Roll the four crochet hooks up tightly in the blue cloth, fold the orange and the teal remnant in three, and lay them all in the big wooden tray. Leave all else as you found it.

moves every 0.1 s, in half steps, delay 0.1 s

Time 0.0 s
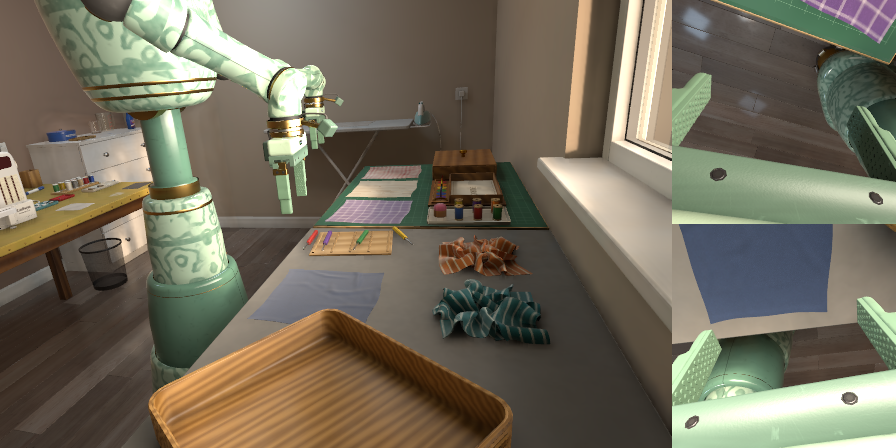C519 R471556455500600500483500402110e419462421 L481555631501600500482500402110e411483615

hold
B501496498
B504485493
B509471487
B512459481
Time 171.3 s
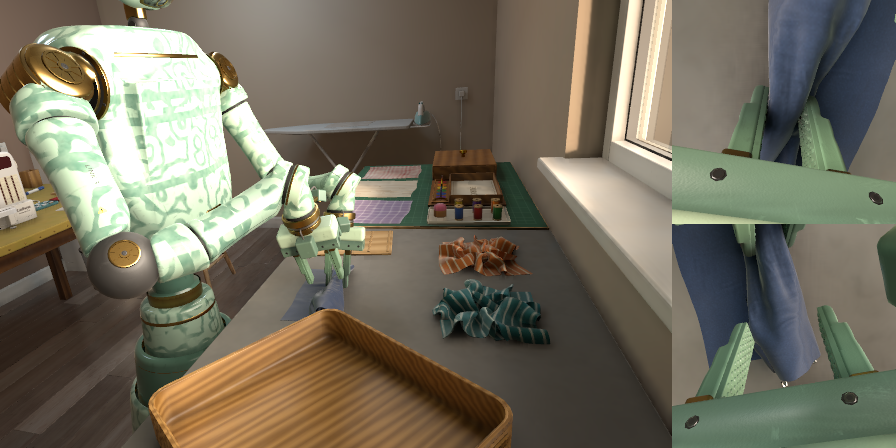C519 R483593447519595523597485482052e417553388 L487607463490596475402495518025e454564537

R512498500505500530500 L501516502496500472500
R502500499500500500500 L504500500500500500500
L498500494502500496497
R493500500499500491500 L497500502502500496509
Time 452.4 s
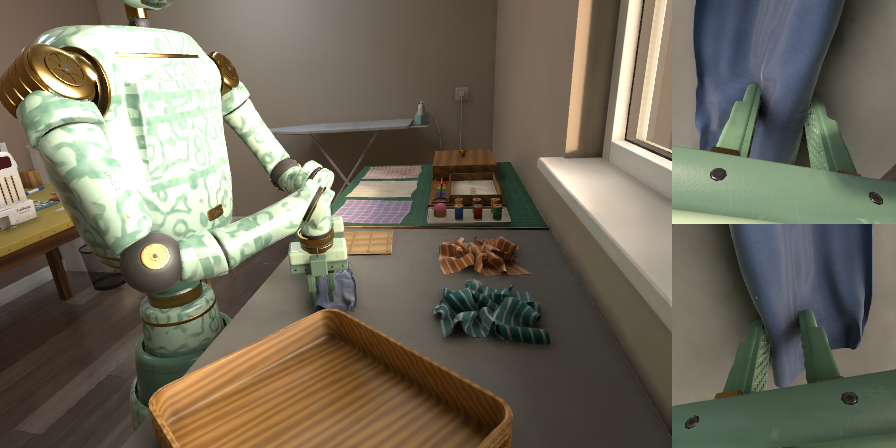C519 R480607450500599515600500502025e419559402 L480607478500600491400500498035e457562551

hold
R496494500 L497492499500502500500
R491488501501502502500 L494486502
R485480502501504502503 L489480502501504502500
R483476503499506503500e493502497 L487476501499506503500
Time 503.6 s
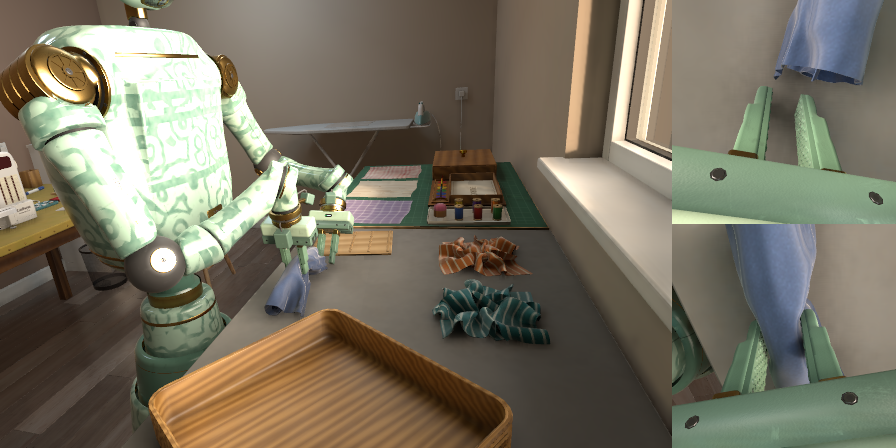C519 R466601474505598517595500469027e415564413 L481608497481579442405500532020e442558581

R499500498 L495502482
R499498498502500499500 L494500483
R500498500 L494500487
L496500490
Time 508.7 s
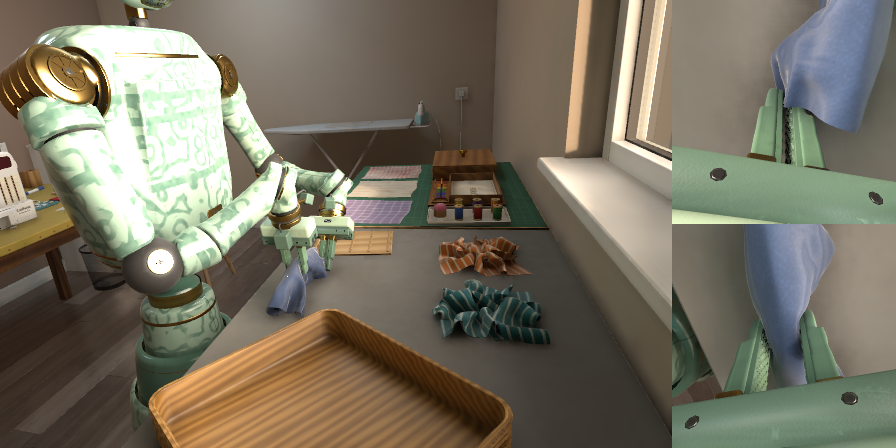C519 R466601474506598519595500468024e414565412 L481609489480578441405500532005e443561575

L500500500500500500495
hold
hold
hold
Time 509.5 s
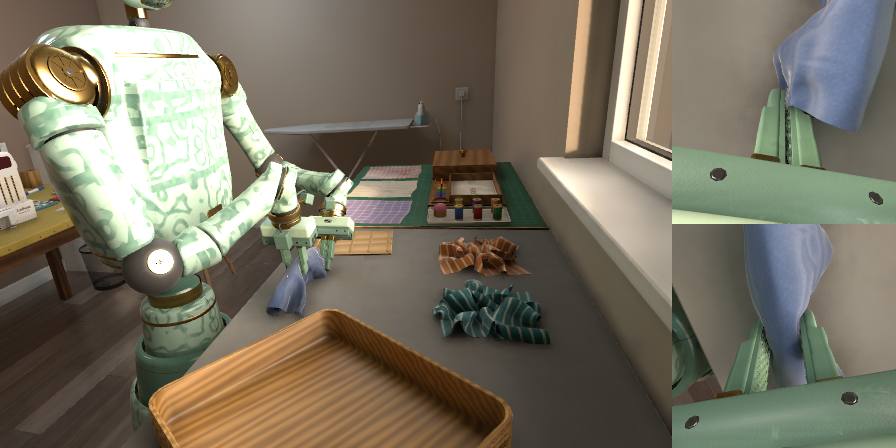C519 R466601474506598519595500468024e414565412 L481609489480578441405500532001e443561575

L500498500
R498500501 L500498500502500499500
R498504501498500501500 L503498501504500500500
R500508500 L504498500504500500500
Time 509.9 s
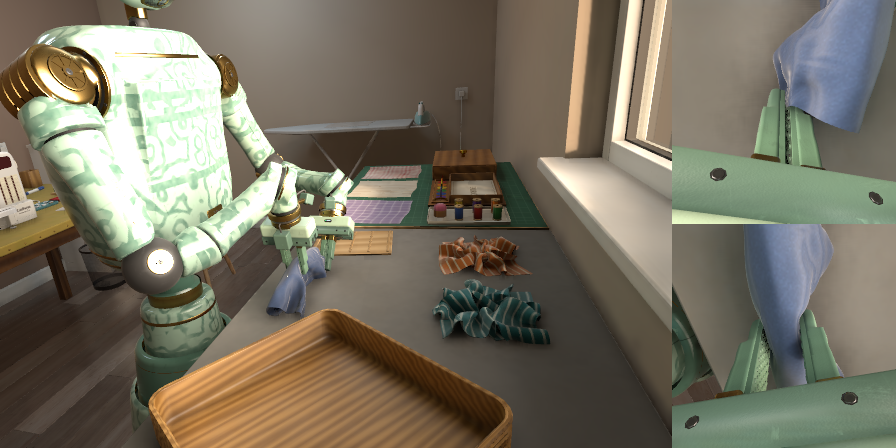C519 R466601474506598519595500468024e414565412 L481609489481579442405501532001e443561575

R500510500498500501500 L504498500504500500500
R500510500497500502500 L504496500506500498500
R500510500 L507496500506500498500
R500510500497500499500 L507496500505500497500
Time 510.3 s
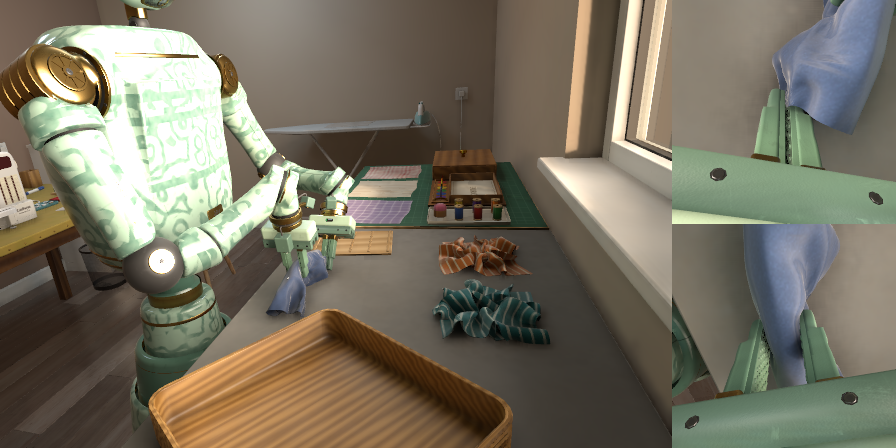C519 R466603474505598517595501468024e414565413 L482608489481581445405500532001e445560575

R500512500496500500500 L507498500508500497500
R502510499 L509496499510500496500
R506508498497502502500 L512496500510498496500
R508508497 L510498501510498496500
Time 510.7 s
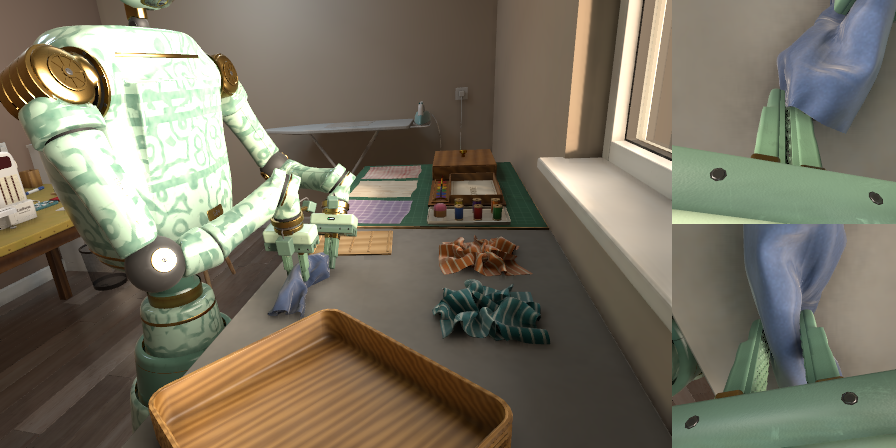C519 R466606474505599515595500468024e415565414 L484608489483584449405500532001e448560573

R508506497497500499500 L510498501510500496500e509502487
R507506496497500499500 L510498501510502496500
R507506496498500501500 L510498501511500498500
R500500500500500500500 L500500500500500500500
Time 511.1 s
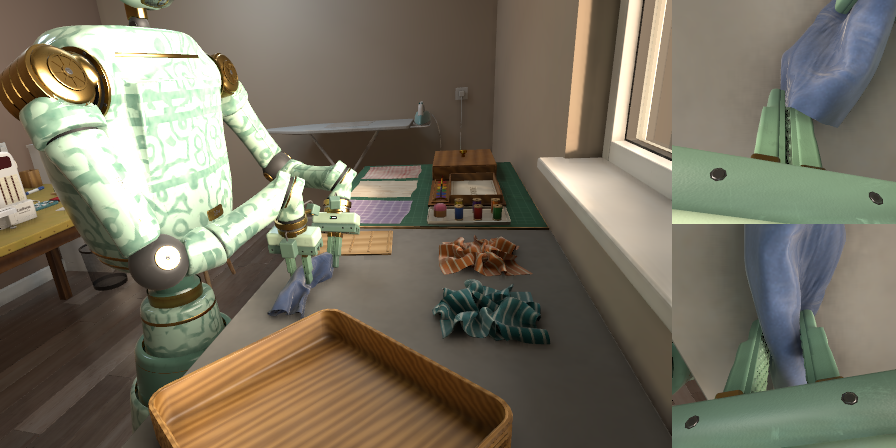C519 R468607473504599512595500468024e416564415 L486607489485588455405500532001e450560571

R496500500500500500500 L496500500498500501500
R496500500 L496500500500500500500
hold
R500500500
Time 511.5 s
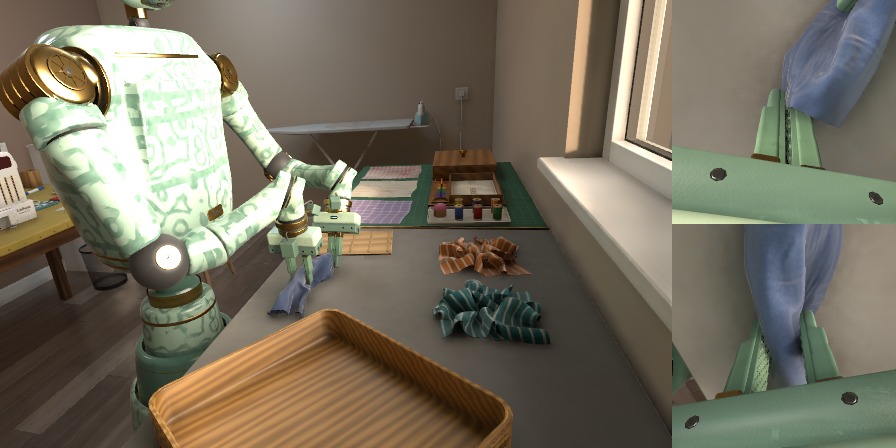C519 R468607473504599512595500468024e416564415 L486607489485589456405500532001e450560571

hold
hold
R500500500500500500503 L500498500502500499500
R500500500498500501500 L503498501
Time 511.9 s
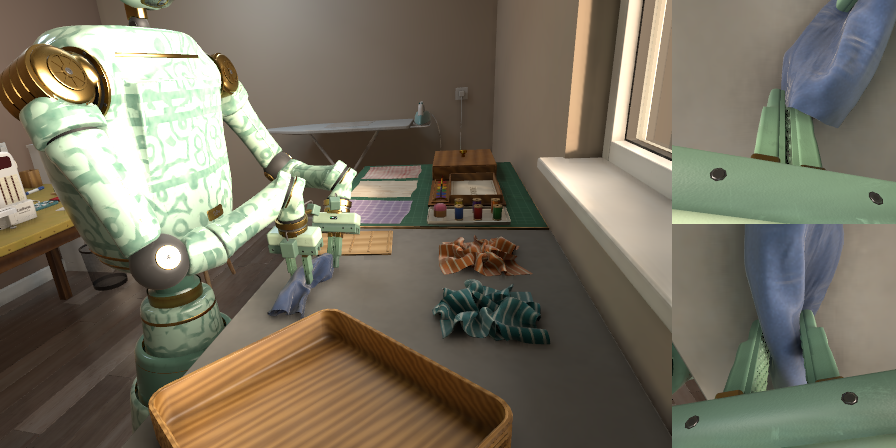C519 R468607473504599512595500468024e416564415 L486608489485589456405500532001e450560571

L503500501504500500500
R498502501 L504500500504500500500
R498502501500502500503 L503498498506500498500
R500502500500504500500 L504498500508500497500
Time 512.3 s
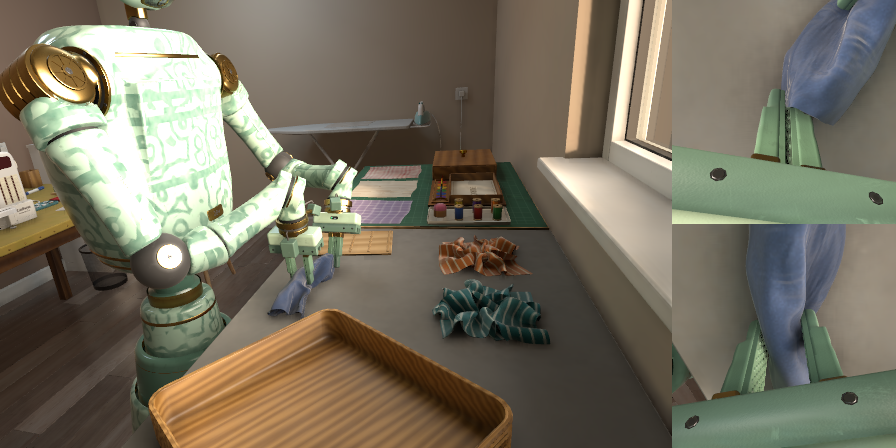C519 R468607473504599511595500468027e416564415 L487608489486590459405500532001e451560570

R500504500500504500500 L504498500508500497500
R500504500500504500500 L504498500506500498500
R500500500500500500500 L500500500500500500500
R500500500500500500500
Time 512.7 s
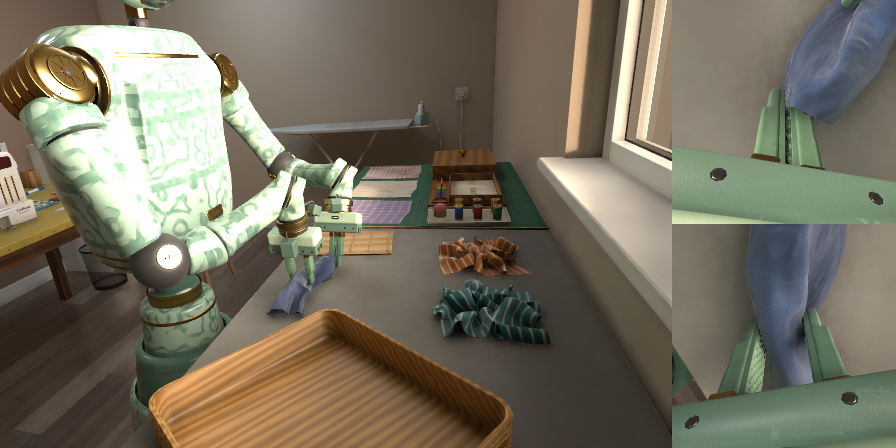C519 R468607474504599511594500465030e416564415 L487607489487592463405500532001e453559569

hold
hold
hold
hold
R497498499500502500503
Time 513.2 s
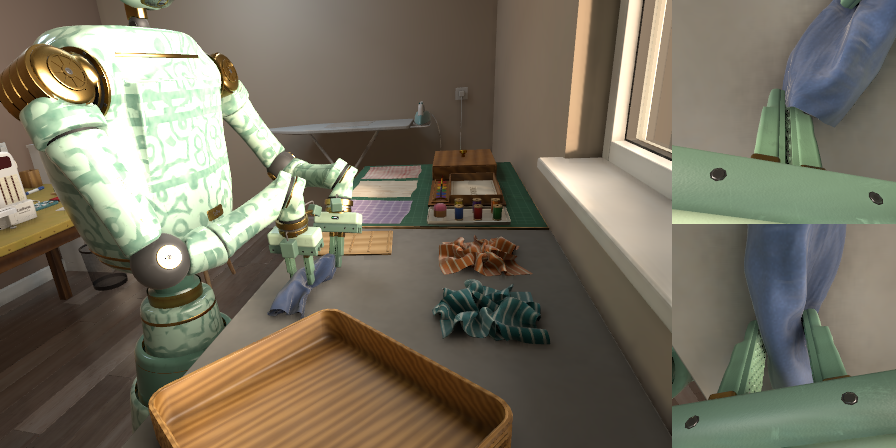C519 R468607473504599511594500465030e416564415 L487607489487592462405500532001e453559569

R497498499500504500500 L500498500502502499500
R500500500500504500500 L503498498503502498500
R500500500500504500500 L506498498506504498500
R500500500501506502500 L506500498508504497500
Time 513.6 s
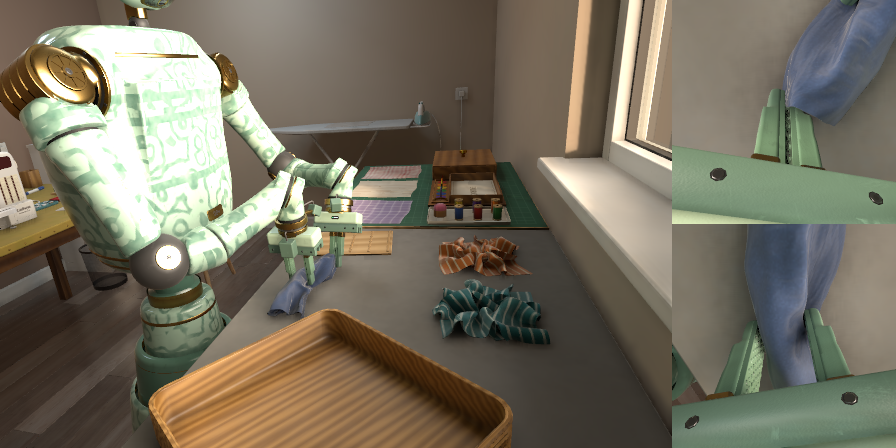C519 R468607473505599511593500463033e416564415 L488607489487592464406500533001e454559569

L504500500508504497500
R500498500500504500500 L506500498507504496500
R500498500500504500503 L506500498505504497500
R500500500500504500500 L506500498506504498500
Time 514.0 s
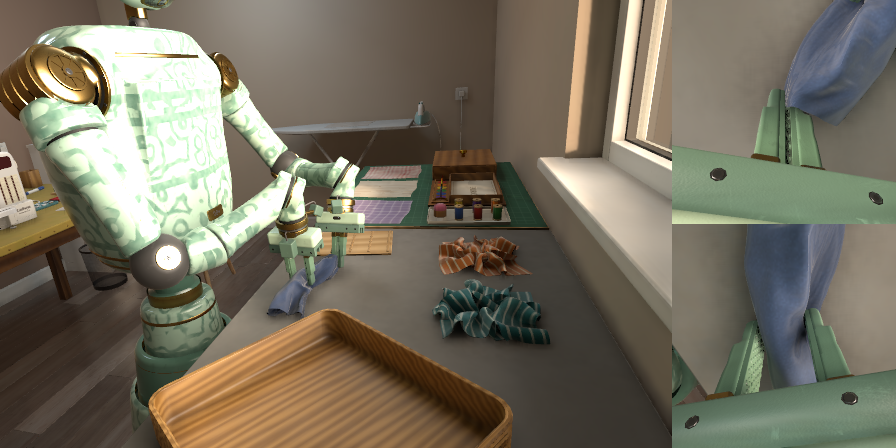C519 R468607473504599511592501460033e416564416 L489607489488594469407500536001e456559566

R500500500500504500497 L505498497508504497500
R498500501500504500500 L505498497508504497500
R498502501500504500500 L504500500505504497500
R500502500500504500500 L504500500505504497500
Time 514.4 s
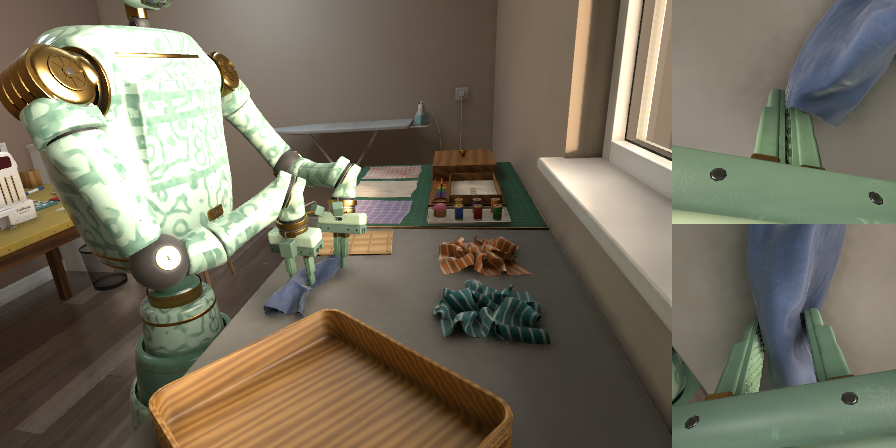C519 R468607473504599511590501457033e416565416 L490607488489596474408500539001e458558564

R500502500500504500500 L506500498506504498500
R499502498500504500500 L506500498508504497500
R497502499500502500503 L505500497507504496500
L505500497505504497500
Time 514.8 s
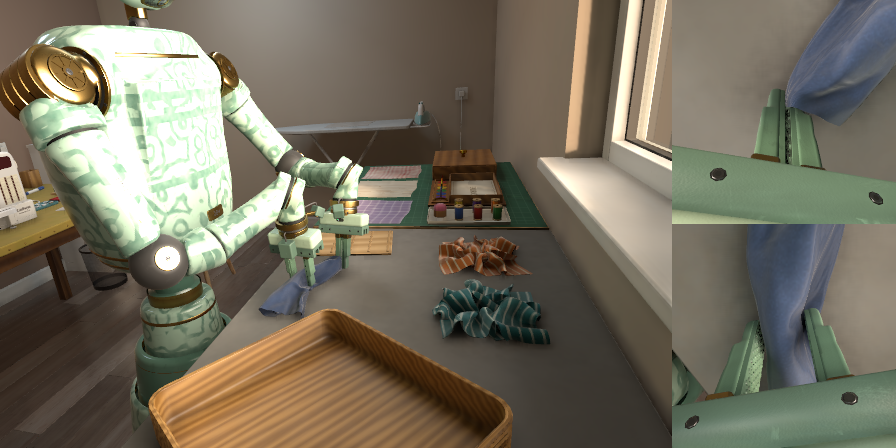C519 R468608473505599511589501454033e415565416 L492608488490597479409500541001e460558562

R500500500500500500497 L506500498505504497500
R500502500 L506500498505504497500
L505500497505502497500
L503500498506502498500
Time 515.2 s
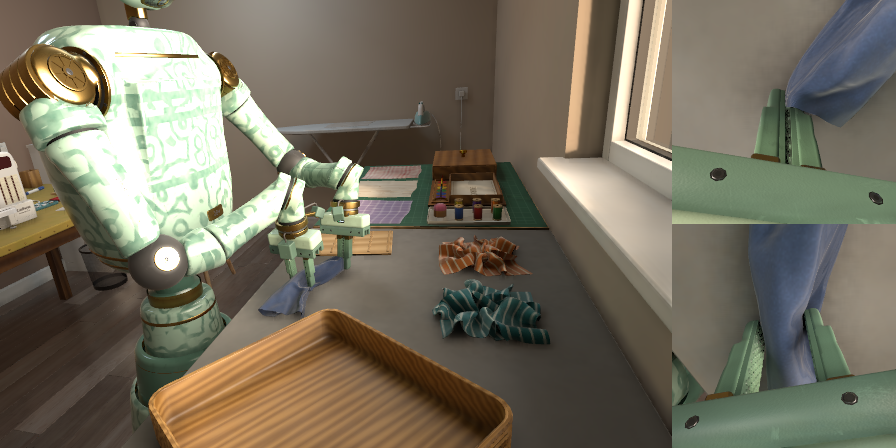C519 R468608473505599511589501454033e415565416 L493608487492598483410500544001e462558560

R500500500 L503498498504502500500
L502498499502502499500
R500500500500500500503
hold
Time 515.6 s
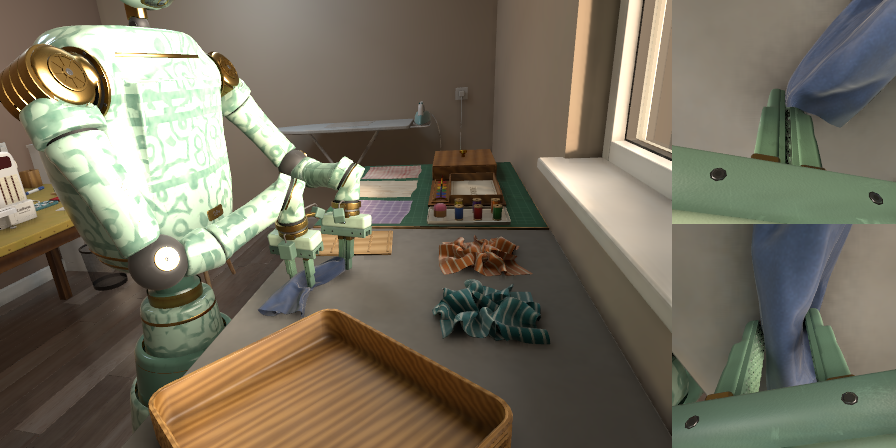C519 R468609473505599511589501454033e415565416 L494608487493599486411500545001e463557558

R500500500500500500497
hold
hold
hold
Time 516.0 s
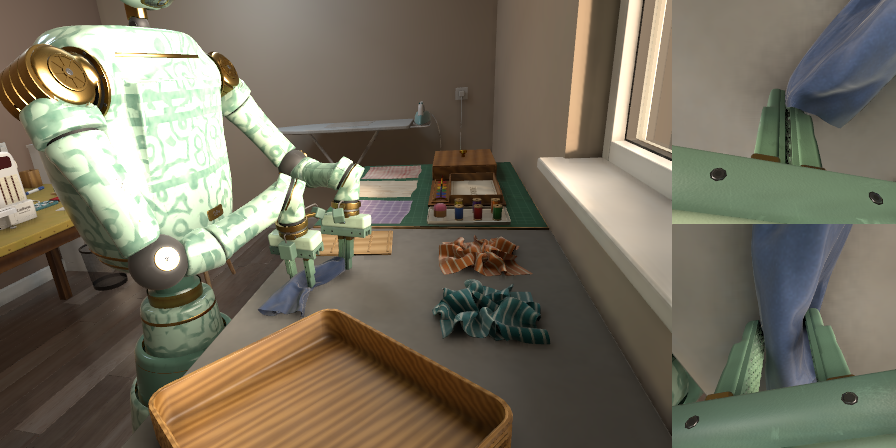C519 R468609473505599511589501454033e415565416 L494608487493599486411500545001e463557558

hold
L497498502
R498498501500500500503 L495496503498502501500
L494494506498504501500
L494492506498506501500
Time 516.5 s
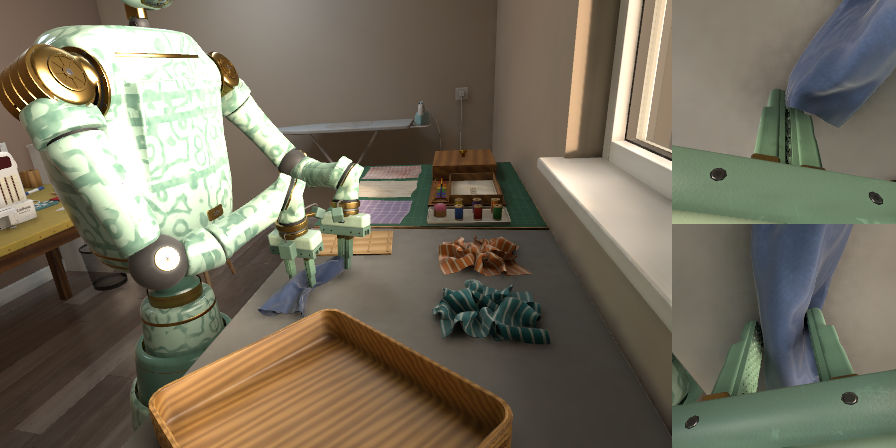C519 R468608474505599511589501454036e415565416 L493607487493599485411500546001e463557559

R499500498500500500497 L493492507498506501500
L491494508498506501500
L490496506498506501500
L492496505498506501500
